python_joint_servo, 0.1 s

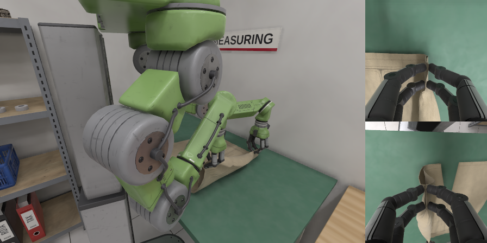R joints -33 -57 64 117 124 157 45, 242 -41 168, 1 22 -97, -27 94 21, 0, tips 18 -9 144, 18 7 144, -18 8 144, -18 -8 145. L joints -10 27 33 34 142 115 -102, 622 101 57, 1 0 -100, 28 -96 0, 0, tips 18 9 144, 18 -7 144, -18 -8 144, -18 7 144. Torso joints 740. Base. Camera -43 -519 566, 33 86 -39, 94 -35 1
right.servo_j([-0.572, -0.997, 1.115, 2.050, 2.162, 2.737, 0.787])
right.gripper.move(0.000)
right.move_thumb(0.018, -0.009, 0.144)
right.move_index(0.018, 0.007, 0.144)
right.move_middle(-0.018, 0.008, 0.144)
right.move_ring(-0.018, -0.008, 0.145)
left.servo_j([-0.178, 0.475, 0.568, 0.602, 2.475, 2.007, -1.773])
left.gripper.move(0.000)
left.move_thumb(0.018, 0.009, 0.144)
left.move_index(0.018, -0.007, 0.144)
left.move_middle(-0.018, -0.008, 0.144)
left.move_ring(-0.018, 0.007, 0.144)
torso.move(0.740)
base.move(0.000, 0.000, 0.000)

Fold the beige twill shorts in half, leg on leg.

right.servo_j([-0.616, -0.991, 1.143, 2.056, 2.152, 2.771, 0.816])
right.move_thumb(0.018, 0.018, 0.127)
right.move_index(0.018, -0.030, 0.116)
right.move_middle(-0.018, -0.030, 0.117)
right.move_ring(-0.018, 0.031, 0.116)
left.servo_j([-0.172, 0.462, 0.586, 0.606, 2.464, 2.026, -1.789])
left.move_thumb(0.018, -0.017, 0.128)
left.move_index(0.018, 0.030, 0.117)
left.move_middle(-0.018, 0.029, 0.117)
left.move_ring(-0.018, -0.030, 0.116)
